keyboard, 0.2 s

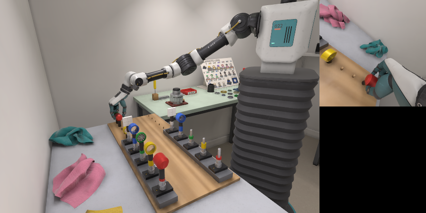R -242 385 941, 0 100 0, -89 0 -45, 20, tips 15 21 124, 15 69 126, 7 44 67, -10 40 60, -21 39 54. Base. Camera 459, -1 34 94, 100 4 0

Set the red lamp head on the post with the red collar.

> r20 s1 x15 middle 0 0 -2 ring 0 1 -1 little -1 1 -2
